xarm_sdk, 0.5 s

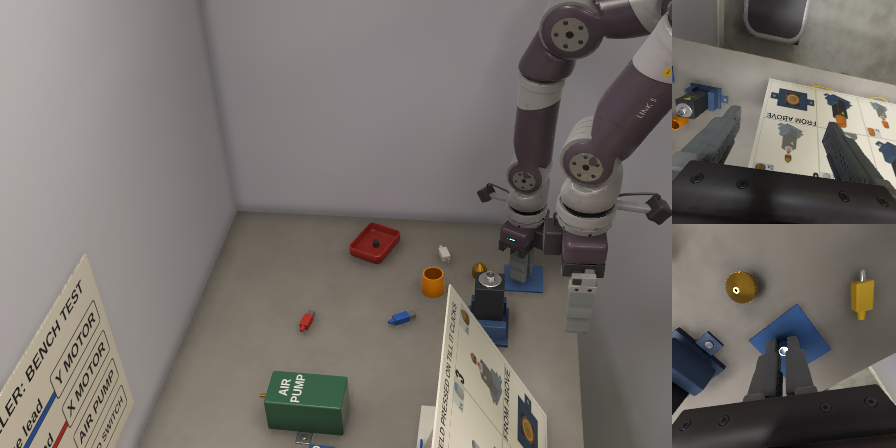R 384 -254 25, 0 0 -100, -47 -88 0, 11. L 336 99 298, 0 0 -100, 0 100 0, 94. Base. Camera 459 957 1088, 16 -77 -62, -99 -15 -7
right.set_servo_cartesian([384.0, -254.4, 24.6, -179.8, 0.1, -28.3])
right.set_gripper_position(98)
left.set_servo_cartesian([335.9, 98.7, 297.7, 180.0, -0.1, 180.0])
left.set_gripper_position(850)
base.move(0.0, 0.0, 0.0)

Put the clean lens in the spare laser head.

right.set_servo_cartesian([385.2, -251.1, 64.6, -179.8, 0.1, -27.3])
right.set_gripper_position(71)
left.set_servo_cartesian([336.0, 98.6, 297.7, 180.0, -0.1, 180.0])
